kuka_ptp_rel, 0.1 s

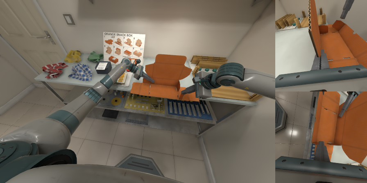R joints 86 58 -86 129 -110 70 -20, 570 -212 952, 39 26 -88, 91 2 41, 0. L joints 53 18 -39 70 -88 75 -59, 722 -11 889, 1 -85 -53, -100 -2 1, 2. Torso joints 674. Base. Head 10 48. Camera 133 13 1397, 66 12 -75, 17 -98 0

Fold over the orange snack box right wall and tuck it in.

R: PTP_REL {A1 -2.09, A2 3.84, A3 0.23, A4 -0.47, A5 3.09, A6 -5.44, A7 -6.03}
R: GRIP(0.4)
L: GRIP(0.4)
